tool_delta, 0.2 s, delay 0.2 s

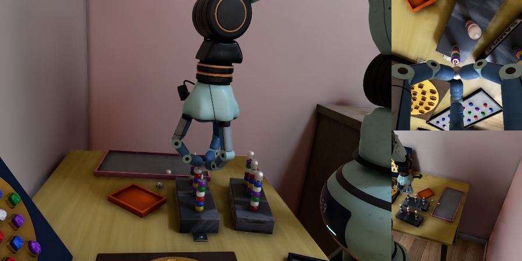R 34 207 472, 0 100 1, 100 0 8, 9, tips 0 -12 133, 11 6 133, -11 6 133. Base. Camera 1150, 3 29 96, 100 -9 0

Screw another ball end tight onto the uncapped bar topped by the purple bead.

R501497507500500500491t500501499i497499498m502499498 B500500500
